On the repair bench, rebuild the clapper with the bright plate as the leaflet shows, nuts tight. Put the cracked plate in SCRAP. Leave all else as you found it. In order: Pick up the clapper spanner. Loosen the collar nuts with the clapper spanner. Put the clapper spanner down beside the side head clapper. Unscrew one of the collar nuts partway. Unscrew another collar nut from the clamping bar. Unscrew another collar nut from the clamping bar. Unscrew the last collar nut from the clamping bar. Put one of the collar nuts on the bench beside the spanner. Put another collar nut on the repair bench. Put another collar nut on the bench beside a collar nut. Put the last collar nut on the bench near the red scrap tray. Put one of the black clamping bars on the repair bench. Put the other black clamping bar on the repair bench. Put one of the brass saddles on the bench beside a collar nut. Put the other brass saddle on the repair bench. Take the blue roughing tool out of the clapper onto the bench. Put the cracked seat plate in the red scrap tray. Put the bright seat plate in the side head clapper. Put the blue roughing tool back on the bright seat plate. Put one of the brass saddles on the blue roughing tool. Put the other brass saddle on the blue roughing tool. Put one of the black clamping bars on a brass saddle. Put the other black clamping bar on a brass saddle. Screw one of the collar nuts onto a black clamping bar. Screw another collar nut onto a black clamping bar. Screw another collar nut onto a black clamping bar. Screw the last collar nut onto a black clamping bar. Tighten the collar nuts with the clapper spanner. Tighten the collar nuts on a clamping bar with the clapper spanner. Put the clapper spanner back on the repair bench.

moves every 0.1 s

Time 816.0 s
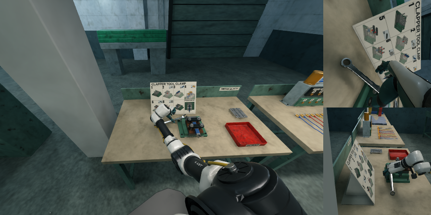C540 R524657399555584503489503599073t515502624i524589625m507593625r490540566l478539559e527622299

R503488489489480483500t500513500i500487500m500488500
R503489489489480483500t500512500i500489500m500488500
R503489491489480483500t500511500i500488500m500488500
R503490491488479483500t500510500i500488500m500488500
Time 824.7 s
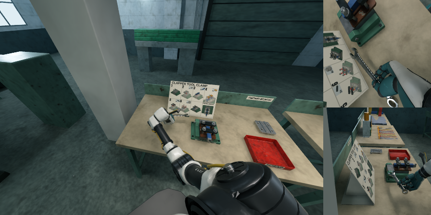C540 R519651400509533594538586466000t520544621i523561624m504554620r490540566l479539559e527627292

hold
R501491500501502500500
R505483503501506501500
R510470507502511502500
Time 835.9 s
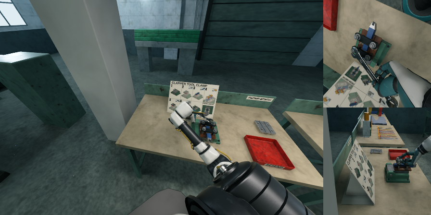C540 R559629386549521585504597474000t521545621i523562624m504554621r490540566l479539559e565623289

R507498508500520500500
R508497508500520500500
R509498508500520500500
R509498508500520500500
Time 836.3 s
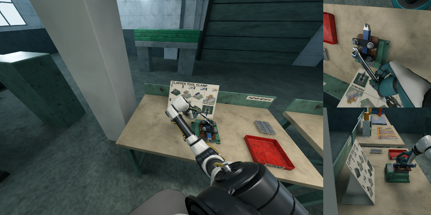C540 R564629389570521568496596474000t521545621i523562624m504554621r490540566l479539559e554622297

R509498508500520500500
R509499507500519499500
R507503504500515499500
R506507500500510500500
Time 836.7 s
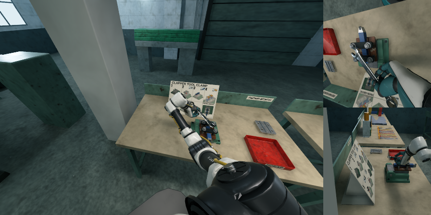C540 R568630391584521550491596475000t521545621i523562624m504554621r490540566l479539559e547618304

R505507497
R504505497
R502503497
hold
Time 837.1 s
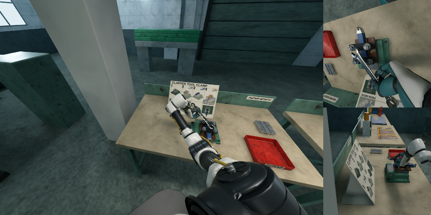C540 R569633391585521548490596476000t521545621i523562624m504554621r490540566l479539559e547618305

hold
hold
R500499497501500498500
R501501496501500497500
R504503493501500497500
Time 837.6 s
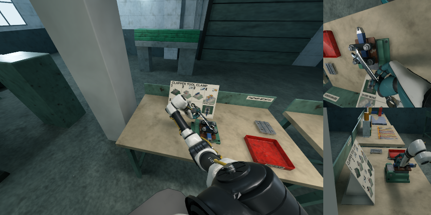C540 R569633390586519548492597477000t521545621i523562624m504554621r490540566l479539559e547619303

R507504492501500497500
R509503490
R509502490
R507501491
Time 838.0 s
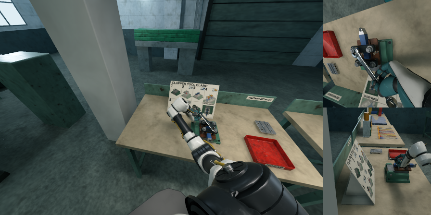C540 R572635387586516548494597478000t521545621i523562624m504554620r490540566l479539559e551620300

R506501492500501500500
hold
hold
hold
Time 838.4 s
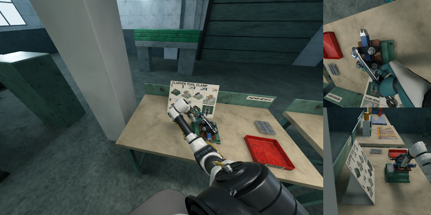C540 R574636386586516548494597478000t521545621i523562624m504554620r490540566l479539559e553621299

hold
R497498495500497499500
R494498493500493499500
R491499488500488500500
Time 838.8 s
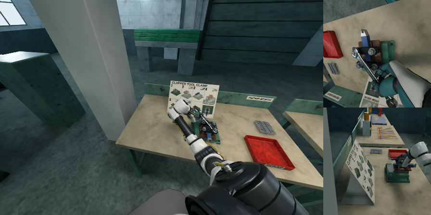C540 R573636385585516551495597478000t521544621i523562624m504554620r490540566l479539559e554622297

R488498484500484500500
R484499480500481500500
R483499477500480500500
R484499476499480500500
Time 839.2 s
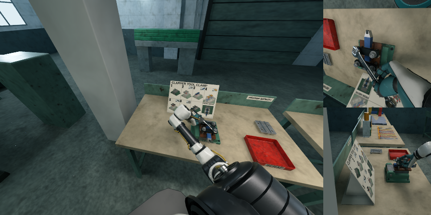C540 R568636380570515570501598478000t521544621i523561624m504554621r490540566l479539559e561625287

R487498475499480500500
R490499476500481499500
R492499477500481499500
R494500478500481500500
